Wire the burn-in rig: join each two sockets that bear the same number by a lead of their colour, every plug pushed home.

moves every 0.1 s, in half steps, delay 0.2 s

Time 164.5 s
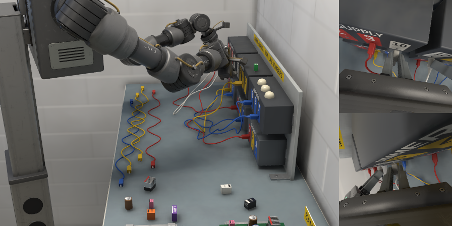C524 R561656701539560570501576434013e506616595 L560656726556583500502499400013e466627689

R538504502 L535502502
R537504501 L535502502
R537504501 L535502502
R538504499 L537502501
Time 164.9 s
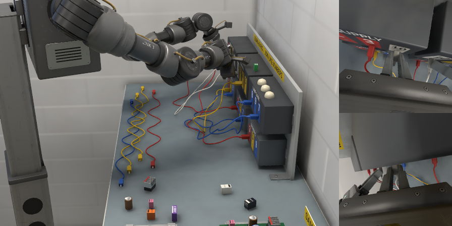C524 R561656701537561570501575434013e507614596 L561656726555584500502499400013e466625690

hold
hold
R521504501 L518502500
R506504501503506497524e494520484 L506502501502500493524
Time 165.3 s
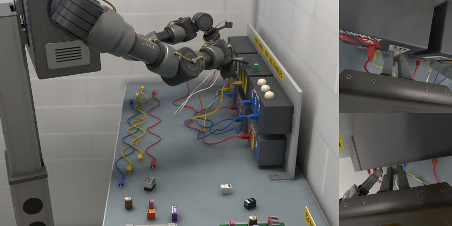C524 R561656701537561570502575434013e507614596 L561656726554584500502499400013e467625690

R503504500503506497500e495516488 L503502500
R500504500 L503502500
R494500505 L503502500
L495502507
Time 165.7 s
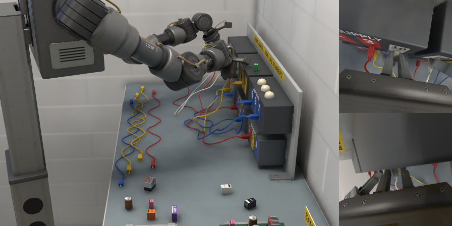C524 R563656700539560570500576435037e507617593 L562655725556583501502499400021e466628688

R495500507 L494500505
R497500505 L495500504
R497498503500498500500
R500500497
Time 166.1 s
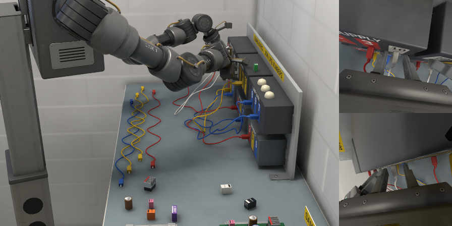C524 R562656701540560569500576435037e506616594 L561656726556583501502499400037e465628688

R502498496500500500500 L502498499
L502498496
R500500497 L503498495
hold
